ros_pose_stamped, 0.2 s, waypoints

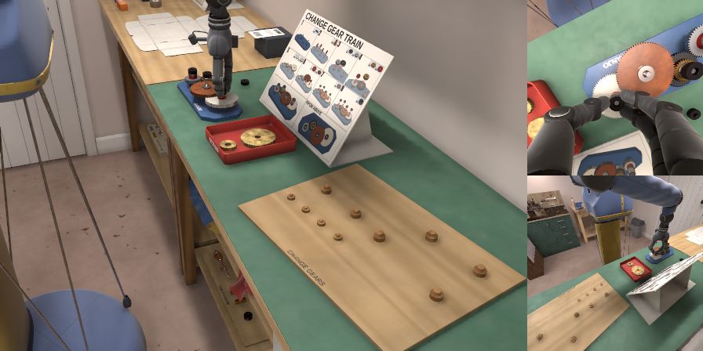R 592 144 937, -1 1 -100, 34 94 1, 15, tips 0 -20 175, 15 18 177, -15 18 177. Base. Camera 317 -1288 1571, 23 81 -54, 96 -27 1
pose: {position: {x: 0.5922, y: 0.1441, z: 0.9366}, orientation: {x: -0.172, y: -0.985, z: -0.006, w: 0.005}}
gripper: {position: 0.0153}
thumb: {thumb_x: 0.0000, thumb_y: -0.0198, thumb_z: 0.1753}
index: {index_x: 0.0152, index_y: 0.0176, index_z: 0.1770}
middle: {middle_x: -0.0152, middle_y: 0.0184, middle_z: 0.1770}
base: {forward: 0.0000, left: 0.0000, turn_left: 0.000}

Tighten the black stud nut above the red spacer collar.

pose: {position: {x: 0.5920, y: 0.1447, z: 0.9363}, orientation: {x: -0.165, y: -0.986, z: -0.005, w: 0.004}}
gripper: {position: 0.0163}
thumb: {thumb_x: 0.0000, thumb_y: -0.0206, thumb_z: 0.1753}
index: {index_x: 0.0152, index_y: 0.0186, index_z: 0.1770}
middle: {middle_x: -0.0152, middle_y: 0.0194, middle_z: 0.1770}
base: {forward: 0.0000, left: -0.0001, turn_left: 0.000}
